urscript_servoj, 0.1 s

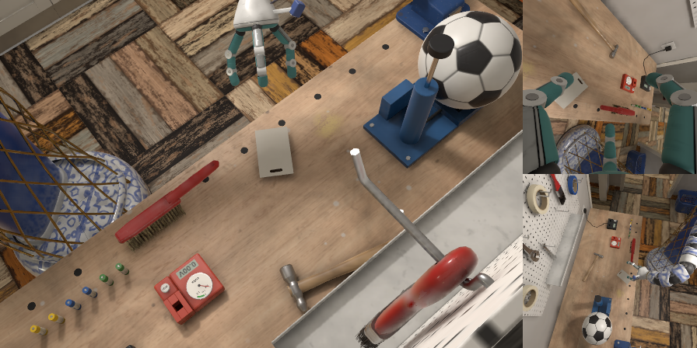R joints -51 24 14 4 -40 -33 159, 864 -43 283, 15 -73 -67, -78 -51 37, 115, tips 0 -65 147, 57 33 147, -57 33 147. Torso joints 835. Camera 1002 -622 1055, -14 43 -89, 99 12 -9
servoj([-0.8835, 0.4267, 0.2357, 0.0639, -0.6948, -0.5774, 2.7691])
rq_move(49)
set_thumb([0.000, -0.065, 0.147])
set_index([0.057, 0.033, 0.147])
set_middle([-0.057, 0.033, 0.147])
set_torso([0.835])

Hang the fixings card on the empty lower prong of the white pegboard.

servoj([-0.8802, 0.4283, 0.2333, 0.0615, -0.6976, -0.5760, 2.7729])
rq_move(48)
set_thumb([0.000, -0.066, 0.147])
set_torso([0.814])
